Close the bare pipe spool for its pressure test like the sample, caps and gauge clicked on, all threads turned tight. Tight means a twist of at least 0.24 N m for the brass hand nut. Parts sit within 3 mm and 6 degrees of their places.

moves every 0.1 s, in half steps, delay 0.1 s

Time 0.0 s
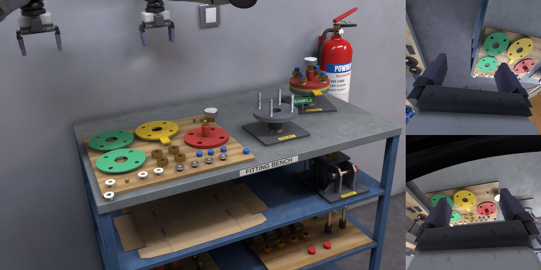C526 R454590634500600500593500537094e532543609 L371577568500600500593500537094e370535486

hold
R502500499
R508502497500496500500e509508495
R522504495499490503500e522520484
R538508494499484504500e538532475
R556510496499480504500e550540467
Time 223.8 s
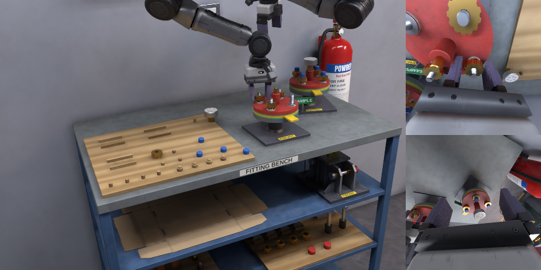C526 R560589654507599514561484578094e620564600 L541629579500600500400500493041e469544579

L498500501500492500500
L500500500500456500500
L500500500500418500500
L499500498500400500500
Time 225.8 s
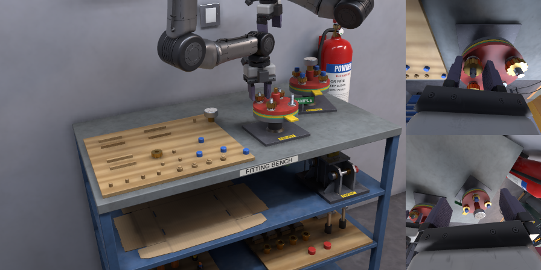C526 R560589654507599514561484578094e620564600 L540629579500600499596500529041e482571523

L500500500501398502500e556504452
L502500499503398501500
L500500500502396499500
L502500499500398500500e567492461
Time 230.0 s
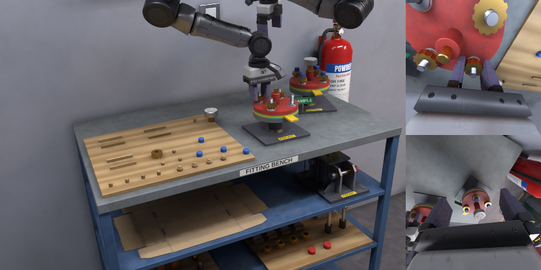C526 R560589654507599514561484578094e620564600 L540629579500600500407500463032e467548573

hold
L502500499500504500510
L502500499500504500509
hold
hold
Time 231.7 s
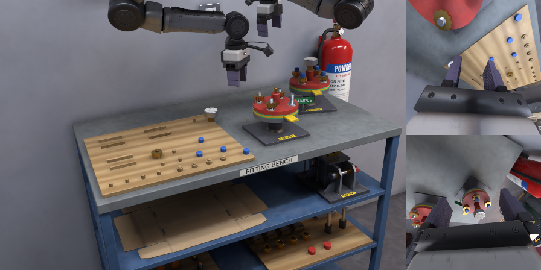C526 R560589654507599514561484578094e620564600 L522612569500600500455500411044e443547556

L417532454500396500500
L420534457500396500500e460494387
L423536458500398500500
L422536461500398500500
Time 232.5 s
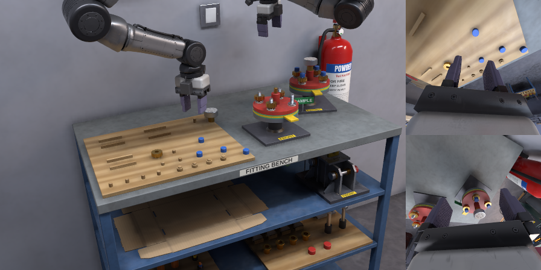C526 R560589654507599514561484578094e620564600 L484627549500600499593499462044e427543508

L416546456500402500500e494476437
L416550456500406500500e498480444
L421554459500416500500e503488457
L428560461500428500500e507496470
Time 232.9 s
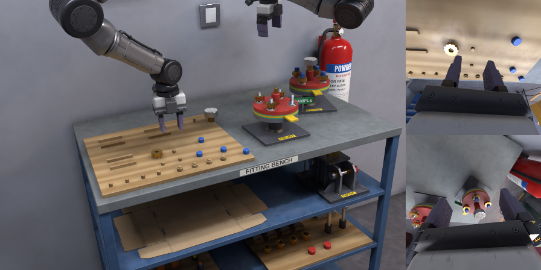C526 R560589654507599514561484578094e620564600 L468636541500600499597500526044e425538495

L444556470501450502500
L469544483501478502500
L490530495
hold
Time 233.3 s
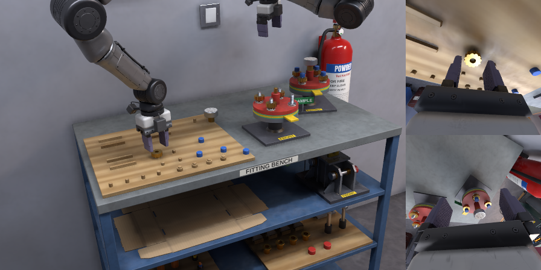C526 R560589654507599514561484578094e620564600 L456649534500600500580500560044e427539491

L498502501
hold
hold
L500510500
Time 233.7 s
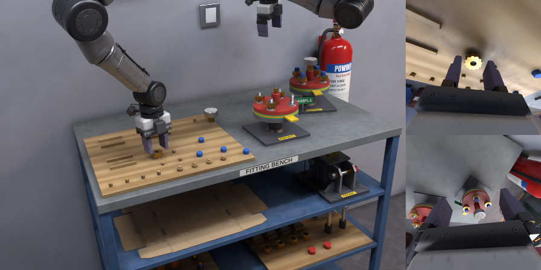C526 R560589654507599514561484578094e620564600 L455650534500600500580500560044e428540491

L499520498
L502520499
L500516500
L500508500
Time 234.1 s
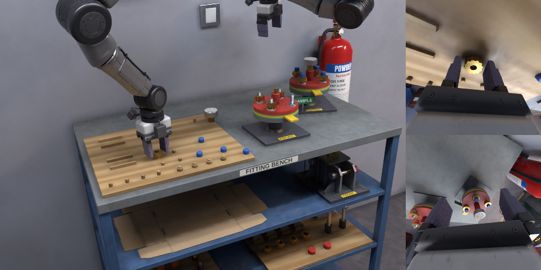C526 R560589654507599514561484578094e620564600 L456653534500600500580500560044e430542492

L500502500
L500500500500500500476
hold
hold
hold
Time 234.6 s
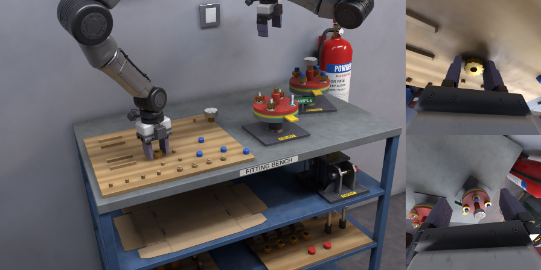C526 R560589654507599514561484578094e620564600 L455654534500600500580500560044e430543492

hold
hold
hold
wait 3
L500486500
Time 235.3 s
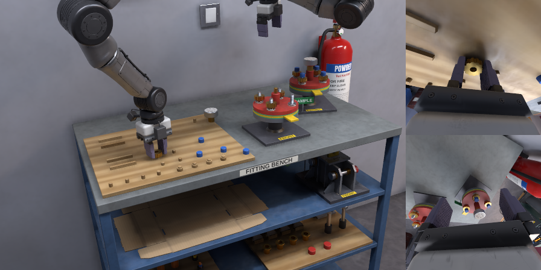C526 R560589654507599514561484578094e620564600 L455654534500600500580500560032e430543492

L505468503500498500500
L524450509500496500500
L551438515500492500500
L574440520500486500500
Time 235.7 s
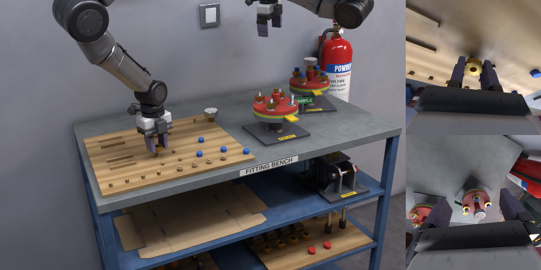C526 R560589654507599514561484578094e620564600 L457648535500600500579500561032e428540490

L584450525500482500500e517518501
L592458529500478500500
L593462532500476500500
L596466529499474498500
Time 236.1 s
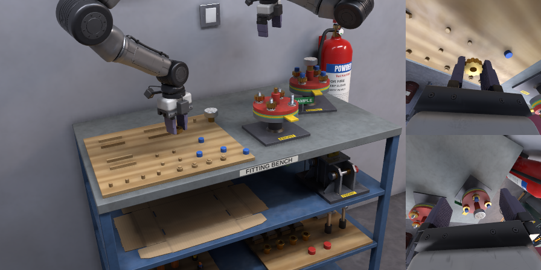C526 R560589654507599514561484578094e620564600 L475636540499600500571501571032e432543489

L594468530500472500500
L594468528500470500500e561548511
L596470529502470499500e566548514
L596470529502470499500e574548513
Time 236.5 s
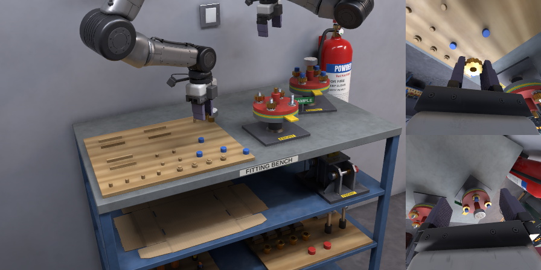C526 R560589654507599514561484578094e620564600 L493630546500600500557501582032e444553491

L594470530500470500500e583546515
L594470530500470500500e588542517
L596470529500470500500e592538518
L596470529500470500500e595534521
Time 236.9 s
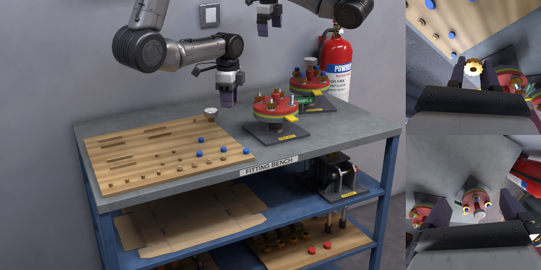C526 R560589654507599514561484578094e620564600 L516622553500600500534500594032e461563494

L596472529500470500500e598528522
L596474529500472500500e599522524
L598476529500474500500e599516526
L598482529500476500500e600510528
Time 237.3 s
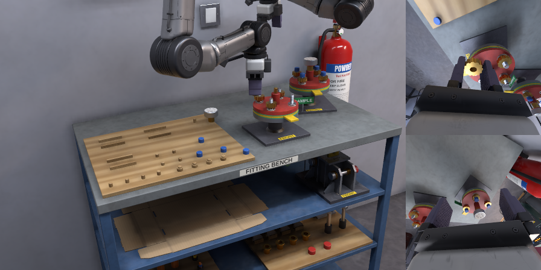C526 R560589654507599514561484578094e620564600 L535617559500600500514500599032e483570499

L597488531502478499500e596504529
L592504530501482497500e589500532
L582518525499486498500e573496530
L551528515500492500500
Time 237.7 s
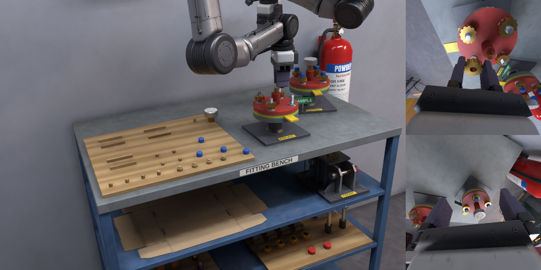C526 R560589654508599514561484578094e620564600 L559614566500600500495500600032e504571505

L523530505
L504522501
hold
L498502501
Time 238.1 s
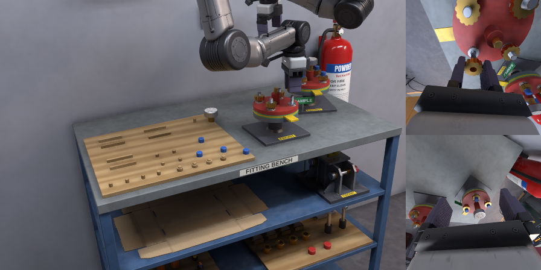C526 R560589654507599514561484578094e620564600 L566620568500600500491500600032e510570508

L497502499
hold
L500500500
hold
hold
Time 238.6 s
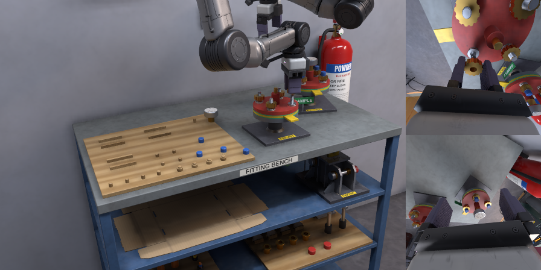C526 R560589654507599514561484578094e620564600 L566620568500600500491500600032e510570508

L500500500
L500502500
L500506500
L500508500
L500508500
L500508500
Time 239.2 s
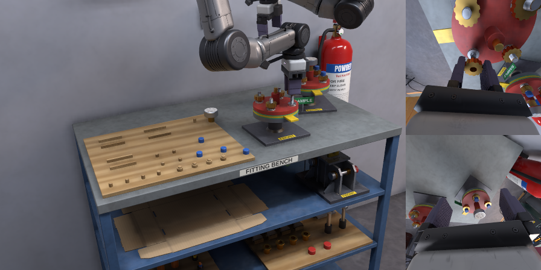C526 R560589654507599514561484578094e620564600 L566622568500600500491500600032e510570508

L500510500
L500512500
L500510500
L500510500
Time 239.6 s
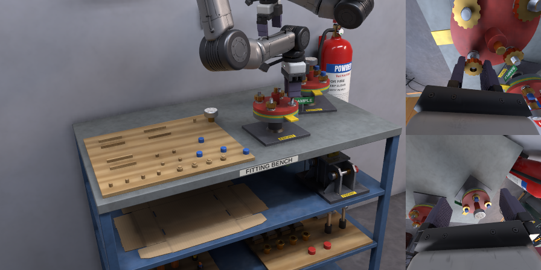C526 R560589654507599514561484578094e620564600 L566624568500600500491500600032e510570508

L500510500
L500512500
L500510500
L500510500
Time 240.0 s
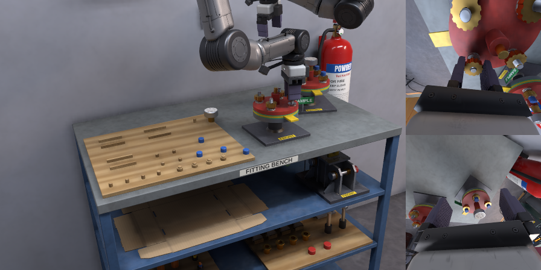C526 R560589654507599514561484578094e620564600 L566626568500600500491500600032e510570509

hold
L500502500
L500500500
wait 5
L500500500500546500500
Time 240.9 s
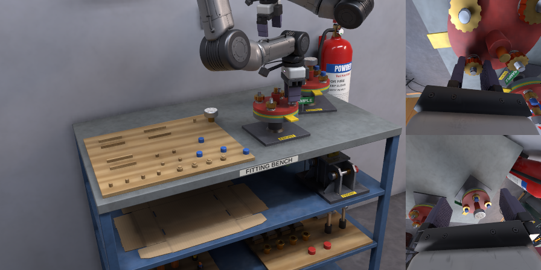C526 R560589654507599514561484578094e620564600 L566628568500600500491500600032e510570509

L500500500500592500500e453510547
L500500500500608500500
L500500500500610500500
L500500500500610500500e453500566
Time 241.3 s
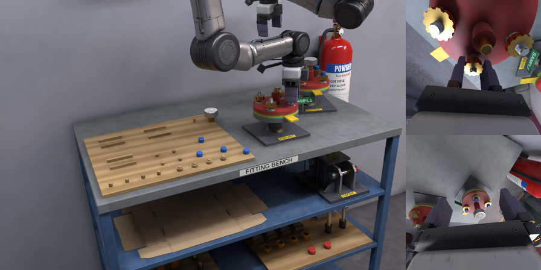C526 R560589654507599514561484578094e620564600 L566628568500600500543500590032e503572517

L500500500500610500500
L500500500500610500500e461492572
L500500500500610500500
L500500500500608500500
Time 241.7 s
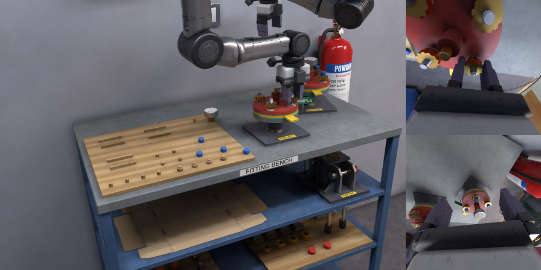C526 R560589654507599514561484578094e620564600 L566628568500600500596500528032e493571531

L500500500500608500500e476480573
L500500500500608500500
L500500500500610500500
L500500500500610500500e490470573
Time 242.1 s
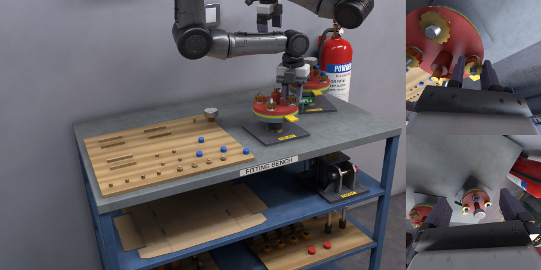C526 R560589654507599515561484578094e620564600 L566628568500600500586500449032e488567547

L500500500500608500500
L500500500500610500500
L500500500500610500500e504464568
L500500500500610500500
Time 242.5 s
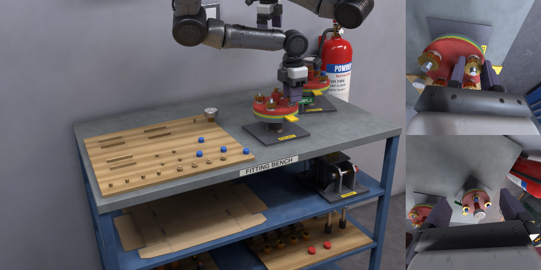C526 R560589654507599514561484578094e620564600 L566628568500600500521500402032e487560562

L500500500500608500500e508472544
L500500500500608500500e503488516
L500500500500608500500e501498502
L500500500500610500500e499500498
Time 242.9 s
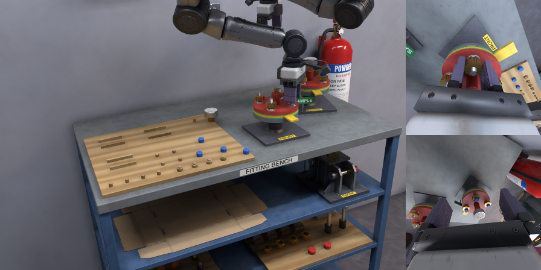C526 R560589654507599514561484578094e620564600 L566628568500600500442500418032e489554571

L500500500500610500500e499500498
L500500500500610500500e499502498
L500500500500602500510e499504496
L500500500500564500509e498504494
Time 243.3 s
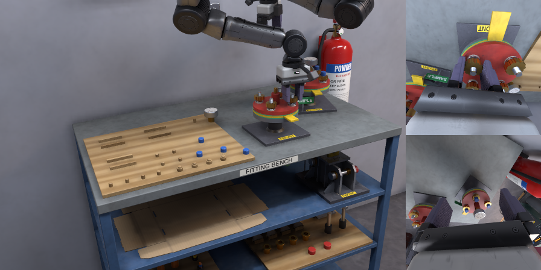C526 R560589654507599514561484578094e620564600 L566628568500600500401500487032e489555571

L500500500500524500500
hold
L500500500500492500500
L500500500500454500500
